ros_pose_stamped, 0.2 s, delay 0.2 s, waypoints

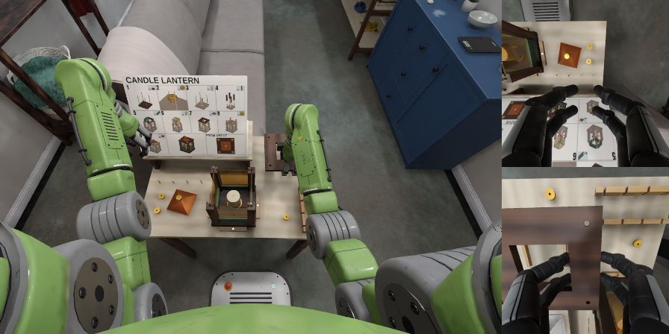R 520 -140 947, 1 0 -100, -100 0 -1, 39, tips 18 -27 146, 18 27 146, -18 27 146, -18 -28 146. L 492 348 1098, 0 0 -100, 5 100 0, 21, tips 18 19 147, 18 -18 146, -18 -19 147, -18 19 147. Base. Camera 100 1 1659, 50 0 -87, 0 -100 0
right_pose: {position: {x: 0.5205, y: -0.1396, z: 0.9474}, orientation: {x: -0.706, y: 0.708, z: -0.002, w: 0.003}}
right_gripper: {position: 0.0386}
right_thumb: {thumb_x: 0.0185, thumb_y: -0.0274, thumb_z: 0.1459}
right_index: {index_x: 0.0184, index_y: 0.0272, index_z: 0.1460}
right_middle: {middle_x: -0.0184, middle_y: 0.0271, middle_z: 0.1458}
right_ring: {ring_x: -0.0184, ring_y: -0.0275, ring_z: 0.1460}
left_pose: {position: {x: 0.4922, y: 0.3481, z: 1.0978}, orientation: {x: -0.026, y: -1.000, z: -0.002, w: 0.000}}
left_gripper: {position: 0.0213}
left_thumb: {thumb_x: 0.0184, thumb_y: 0.0188, thumb_z: 0.1468}
left_index: {index_x: 0.0184, index_y: -0.0185, index_z: 0.1461}
left_middle: {middle_x: -0.0184, middle_y: -0.0194, middle_z: 0.1470}
left_ring: {ring_x: -0.0184, ring_y: 0.0187, ring_z: 0.1466}
base: {forward: 0.0000, left: 0.0000, turn_left: 0.000}

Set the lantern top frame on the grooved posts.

right_pose: {position: {x: 0.5114, y: -0.1297, z: 1.0471}, orientation: {x: -0.779, y: 0.627, z: 0.000, w: 0.002}}
right_gripper: {position: 0.0237}
right_thumb: {thumb_x: 0.0185, thumb_y: -0.0038, thumb_z: 0.1372}
right_index: {index_x: 0.0184, index_y: -0.0067, index_z: 0.1317}
right_middle: {middle_x: -0.0184, middle_y: -0.0057, middle_z: 0.1323}
right_ring: {ring_x: -0.0184, ring_y: 0.0062, ring_z: 0.1322}
left_pose: {position: {x: 0.4931, y: 0.3482, z: 1.0971}, orientation: {x: -0.026, y: -1.000, z: -0.002, w: 0.000}}
left_thumb: {thumb_x: 0.0184, thumb_y: 0.0191, thumb_z: 0.1460}
left_index: {index_x: 0.0184, index_y: -0.0184, index_z: 0.1462}
left_middle: {middle_x: -0.0184, middle_y: -0.0193, middle_z: 0.1470}
left_ring: {ring_x: -0.0184, ring_y: 0.0189, ring_z: 0.1472}
base: {forward: -0.0004, left: -0.0001, turn_left: 0.000}
